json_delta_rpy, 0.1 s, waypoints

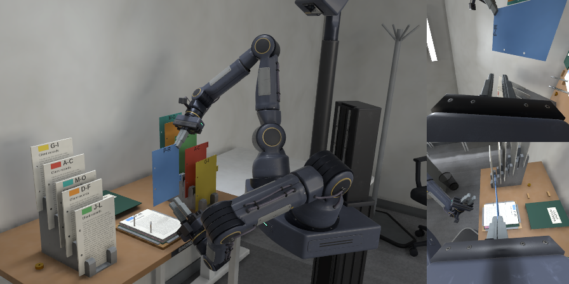R 379 -321 303, 54 45 -71, 62 -78 -3, 0. L 434 -103 162, 49 -61 62, 38 -49 -78, 18. Base. Camera 718 1175 746, -29 -92 -27, -95 29 4

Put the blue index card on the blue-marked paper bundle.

{"right": {"position": {"x": 50.6, "y": 29.6, "z": 9.9}, "rotation": {"roll": 7.8, "pitch": 5.7, "yaw": 0.4}}, "left": {"position": {"x": 14.6, "y": 11.5, "z": 17.2}, "rotation": {"roll": -4.8, "pitch": -4.2, "yaw": 0.1}}, "base": {"forward": -0.3, "left": 0.0, "turn_left": 0.0}}
